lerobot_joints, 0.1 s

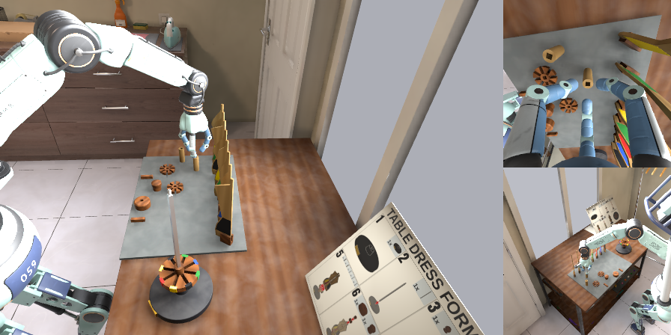R joints -41 41 75 -8 57 77, 437 393 96, 0 0 -100, 85 -53 0, 32, tips 0 -24 147, 21 12 147, -21 12 147. Torso joints 226. Base. Camera 554 -508 717, 8 79 -61, 100 -4 7
{"j1.pos": -40.7, "j2.pos": 41.2, "j3.pos": 74.9, "j4.pos": -7.5, "j5.pos": 56.8, "j6.pos": 76.6, "grip.pos": 23, "thumb_x.pos": 0.0, "thumb_y.pos": -24.2, "thumb_z.pos": 146.8, "index_x.pos": 21.2, "index_y.pos": 11.8, "index_z.pos": 147.1, "middle_x.pos": -21.0, "middle_y.pos": 12.0, "middle_z.pos": 146.6, "t1.pos": 225.7, "forward.pos": 0.0, "left.pos": 0.0, "turn_left.pos": 0.0}

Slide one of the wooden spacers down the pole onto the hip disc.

{"j1.pos": -40.6, "j2.pos": 42.0, "j3.pos": 75.0, "j4.pos": -7.6, "j5.pos": 55.8, "j6.pos": 76.6, "grip.pos": 23, "thumb_x.pos": 0.0, "thumb_y.pos": -24.7, "thumb_z.pos": 147.2, "index_x.pos": 21.5, "index_y.pos": 12.3, "index_z.pos": 147.3, "middle_x.pos": -21.0, "middle_y.pos": 12.1, "middle_z.pos": 146.6, "t1.pos": 225.7, "forward.pos": 0.0, "left.pos": 0.0, "turn_left.pos": 0.0}
